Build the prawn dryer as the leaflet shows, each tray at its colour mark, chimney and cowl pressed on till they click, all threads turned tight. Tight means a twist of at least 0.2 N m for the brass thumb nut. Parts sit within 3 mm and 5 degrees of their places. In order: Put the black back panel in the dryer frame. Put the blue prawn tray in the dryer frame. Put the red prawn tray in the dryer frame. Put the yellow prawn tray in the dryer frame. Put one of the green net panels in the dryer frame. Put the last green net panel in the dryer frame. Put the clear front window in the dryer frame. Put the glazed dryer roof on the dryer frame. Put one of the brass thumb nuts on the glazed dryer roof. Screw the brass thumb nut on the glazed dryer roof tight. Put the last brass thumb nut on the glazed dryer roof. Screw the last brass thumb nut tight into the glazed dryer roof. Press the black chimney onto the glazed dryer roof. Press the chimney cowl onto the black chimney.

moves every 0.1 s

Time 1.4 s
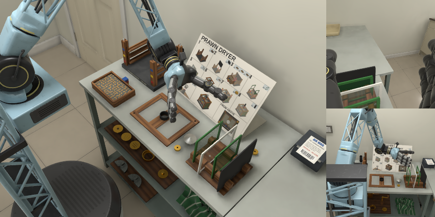C548 R527685423540510409408501460152t500408676i530590678m500590678r470590678e448574486

hold
R505499497504494505500t500503500i500497500m500497500r500497500
R512497492510486512500t500507500i500493500m500493500r500493500
R516495486514480516500t500510500i500490500m500490500r500490500
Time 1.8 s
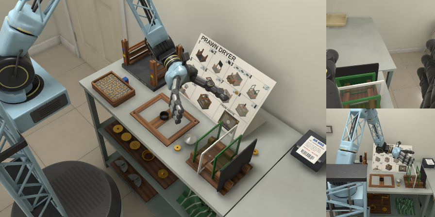C548 R530685422546518413412497452152t500411676i530587679m500587679r470587679e444569481

R518497485514476518500t500511500i500489500m500489500r500489500
R521501486512473520500t500509499i500490499m500490499r500490499
R521504486510471520500t500508499i500490499m500490499r500490499
R519507485509471519500t500506500i500490500m500490500r500490500
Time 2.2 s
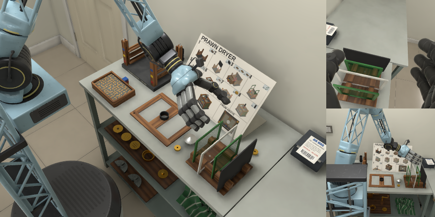C548 R539685416564545438437486424127t500423676i530573678m500573678r470573678e432557464

R518508486508472518500t500506500i500489500m500489500r500489500
R515508489505477515500t500507500i500488500m500488500r500489500
R511507491503482511500t500508500i500488500m500488500r500488500
R510506493502485509500t500509499i500488500m500489500r500488500
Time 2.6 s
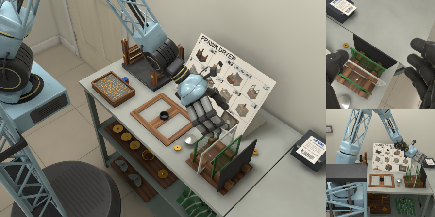C548 R546689412569563463468481407107t500430676i530560678m500560678r470560678e430554452

R509506493502486508500t500509499i500489500m500489500r500488500
R510507492502486508500t500509500i500488500m500488500r500488500
R510508493501486508500t500510500i500488500m500488500r500488500
R510509493501486508500t500511500i500488500m500488500r500488500
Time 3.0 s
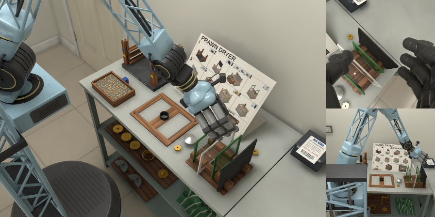C548 R550693409566572479491479403080t500441676i530544678m500544678r470544678e431555442

R510510493501486508500t500511500i500488500m500488500r500488500
R510509492500486508500t500510500i500488500m500488500r500488500
R511509493500486508500t500510500i500488500m500488500r500488500
R513513493500483510500t500511500i500488500m500488500r500488500
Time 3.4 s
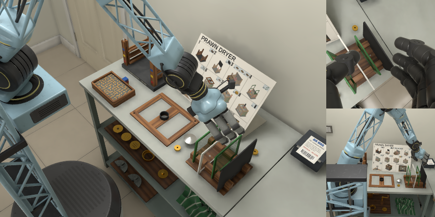C548 R554698407560580491513479403055t500452676i530530678m500530678r470530678e434558429

R519521489500477514500t500512500i500488500m500488500r500488500
R524527485499473517500t500512500i500488500m500488500r500488500e531533455
R525532484499472518500t500512500i500495500m500495500r500495500e541538472
R524534488498473518500t500512500i500495500m500495500r500495500e548543490
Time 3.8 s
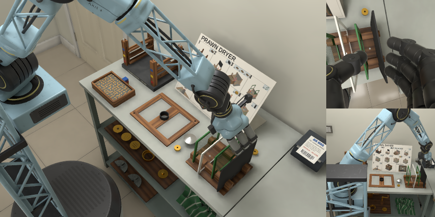C548 R563710402539592507552485416031t500465676i530519678m500519678r470519678e446570413

R519529490498478515500t500512500e544539500
R511517494499488509500t500512500
Rt500502500
Rt500508497i500495498m500494498r500495498
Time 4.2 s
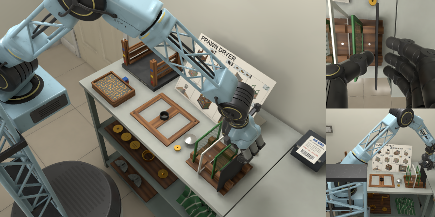C548 R567716400527596511566490425018t500475676i530517678m500517678r470517678e458581413

Rt500502500i500499500m500499500r500499500
R500504502t500505500r500501500
R499511505500500499500i500502501r500502501
R499519506t500503499i500499499m500499499r500499499
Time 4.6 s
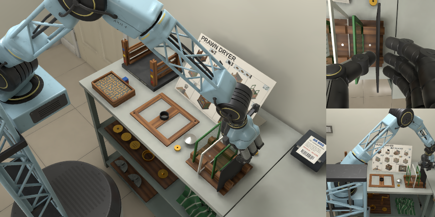C548 R567719401528596511566490425013t500480676i530516678m500516678r470516678e458581413

R499524504t500510496i500495498m500495498r500494498
R500524501t500501500i500501500m500501500r500501500
R500520500r500502501
R501513500
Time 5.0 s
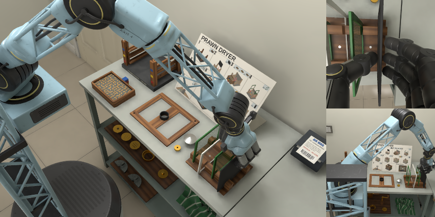C548 R567727401527596511566490425008t500483674i530515677m500515677r470515677e462585412

R500506500
hold
hold
Rt500502500i500498500m500498500r500498500
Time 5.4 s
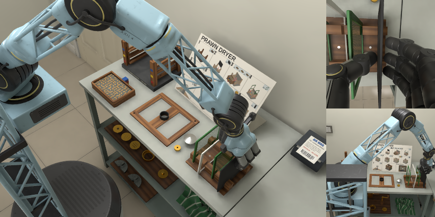C548 R567729401528595511566490425011t500482675i530516678m500516678r470516678e462586411

Rt500504500i500496500m500496500r500495500
hold
Rt500504500i500496500m500496500r500495500
Rt500504500i500496500m500496500r500495500
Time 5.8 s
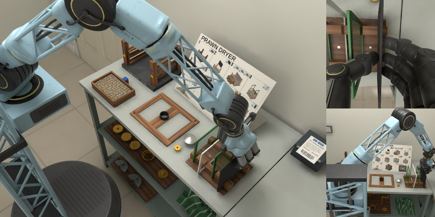C548 R567729401528595511566490425004t500485675i530512678m500512678r470512678e462586411

Rt500501500i500496500m500496500r500499500
Rt500499500i500495500m500495500
Rt500507497i500497499m500497499r500495498
Rt500518492i500493497m500493497r500490496
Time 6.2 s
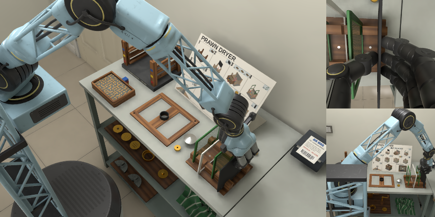C548 R567729401528595511566490425001t500485676i530509678m500509678r470510678e462586411

Rt500527486i500489494m500489494r500485494
Rt500526486m500488494r500486494
Ri500488494m500487494r500485494
hold
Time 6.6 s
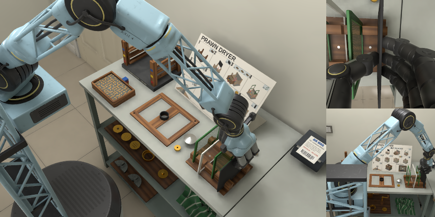C548 R567729401528595511566490425000t500488675i530509677m500509678r470509678e462586412

hold
R500490501
R500479501
R500466501500499500500
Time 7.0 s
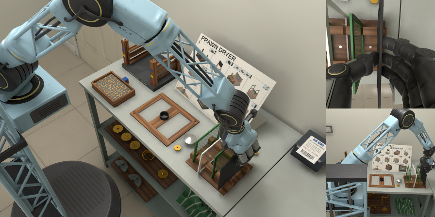C548 R567724401528595511566489425000t500488675i530509677m500509678r470509678e461584412

R501459502500498500500
R507453506500495500500
R513450511500492500500
R516450516500489501500
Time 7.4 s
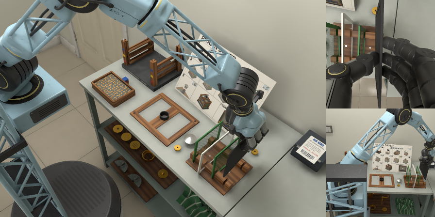C548 R570704405527595513572489431000t500488675i530509677m500509678r470509678e456577416

R516451521500488501500
R508458531500486500500
R499466541500485500500
R489478548500486500500
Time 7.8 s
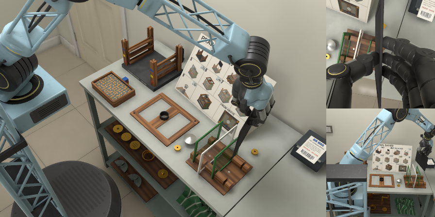C548 R572688419524596518584489447000t500488675i530509677m500509678r470509678e452573420

R482488551500487500500
R478493551501488500500e485486511
R477493552501488500500e486487510
R478494552500488501500
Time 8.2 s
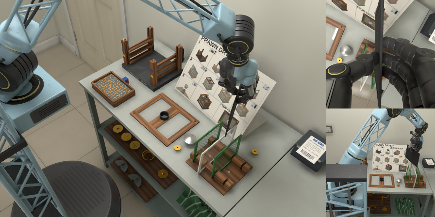C548 R563685440521595522592489462000t500488675i530509677m500509678r470509678e446567425

R478494553500487501500
R478494553500487501500
R477494551501488500500
R477494552501488500500
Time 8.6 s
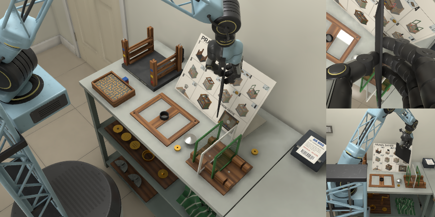C548 R554683462516595525597489479000t500488675i530509677m500509678r470509678e442562432

R477494552500488500500
R478494552500488501500
R478494552500488501500
R477495551501488501500e495496510
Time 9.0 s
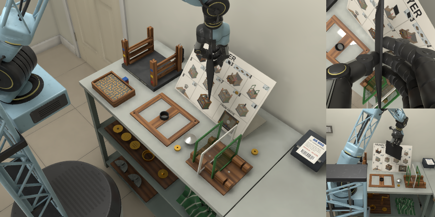C548 R545681481512596526599489494000t500488675i530509677m500509678r470509678e438559439

R477496552501487500500e496497510
R477496551500487500500e497497512
R477496552500488500500e498498514
R476496552500488500500
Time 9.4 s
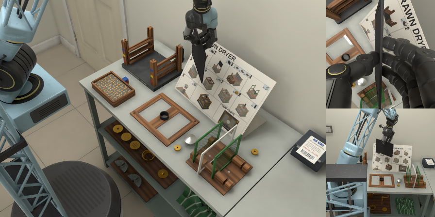C548 R534679505507596528598489514000t500488675i530509677m500509678r470509678e436558444

R476497552501488500500
R476498552501488500500
R476499551500488501500
R476499551500488501500
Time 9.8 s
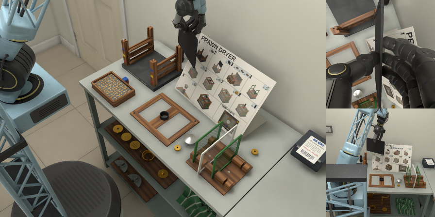C548 R525678524502596529595489529000t500488675i530509677m500509678r470509678e436558450

R476499552501488500500
R475500551501488500500
R474500551500487500500
R475500551500488500500e508507518
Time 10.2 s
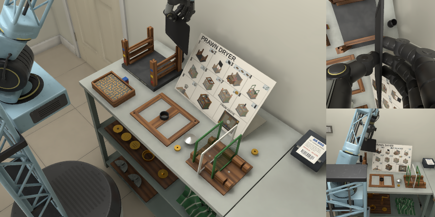C548 R513678548496596529587489547000t500488675i530509677m500509678r470509678e438560458

R475500552501488500500
R475500551501488500500
R475502549501488500500t500524488r500485493
R480507541500490500500
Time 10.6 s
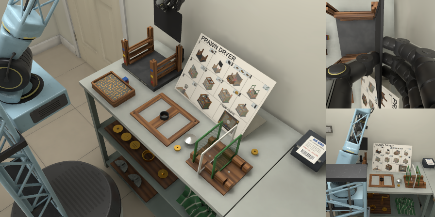C548 R503679569491596528578489562000t500488675i530509677m500509678r470509678e442563467

R486512528500493500500
R494509514
R498503504
hold
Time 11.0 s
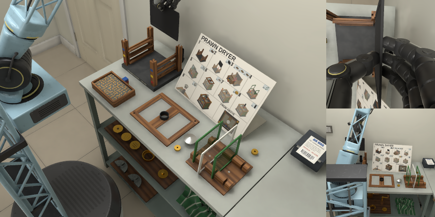C548 R500682574490596528575489565000t500488675i530509677m500509678r470509678e444566472

hold
R500501500
R500502500
R500504500
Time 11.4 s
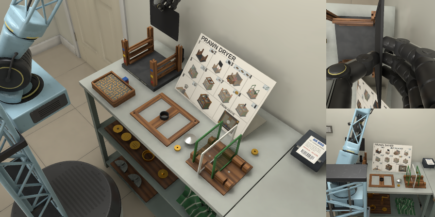C548 R500683574490596528575489565000t500488675i530509677m500509678r470509678e444566472

R500506500
R499506500
R499505500500499499500
R500505499
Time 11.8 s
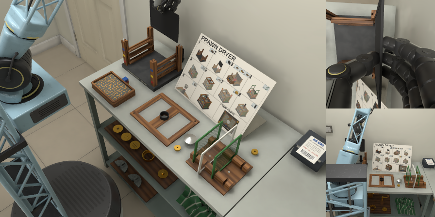C548 R500685574491596528575488565000t500488675i530509677m500509678r470509678e445567472

R500506499
R500506500
R500505500
hold
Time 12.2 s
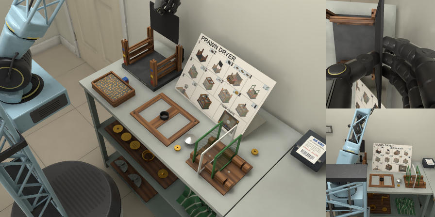C548 R500687574491596528575488565000t500488675i530509677m500509678r470509678e446567473

hold
hold
hold
hold
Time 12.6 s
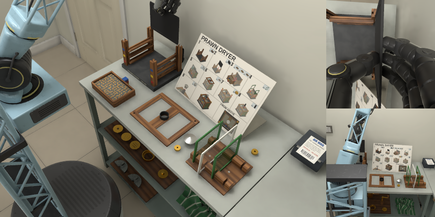C548 R500688574491596528575488565000t500488675i530509677m500509678r470509678e446567473

R500502500
R500504500
R500505500
R500505500
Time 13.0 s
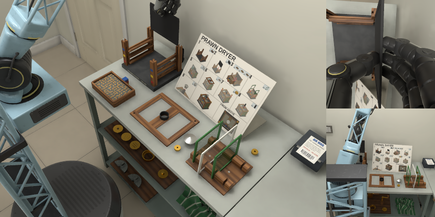C548 R500689574491596528575488565000t500488675i530509677m500509678r470509678e446568473

R500505500
R500504500
R500502500
Rt500523488i500487494m500486493
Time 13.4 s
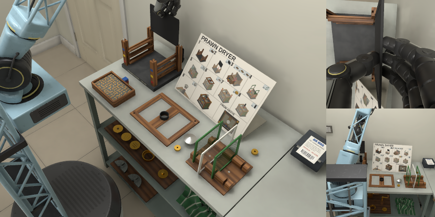C548 R500691574491596528575488565000t500488675i530509677m500509678r470509678e447568473

hold
hold
R500509500
R500520500
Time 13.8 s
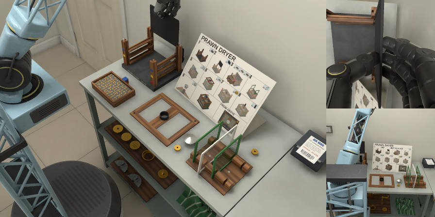C548 R500693574491596528575488565000t500488675i530509677m500509677r470509678e447569474

R500530500
R500533500e515514504
R499535500
R500536500
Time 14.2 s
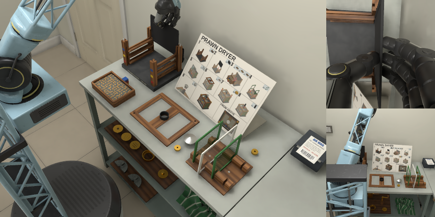C548 R500707574490596527575489565000t500488675i530509677m500509677r470509678e453574476

R499537500
R499536500
R499532500
R499528500
